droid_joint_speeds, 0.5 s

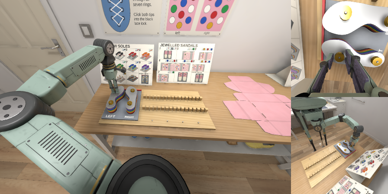R joints -73 107 83 92 73 96 62, 707 220 94, 0 0 -100, -99 -12 0, 34. Torso joints 584. Base. Head 3 45. Camera 237 4 496, 71 4 -71, 5 -100 0

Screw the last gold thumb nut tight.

[0.00, 0.11, 0.11, 0.00, -0.10, -0.11, -2.05, 0.71, 0.003, 0.000, 0.000, 0.000, 0.00, 0.00]
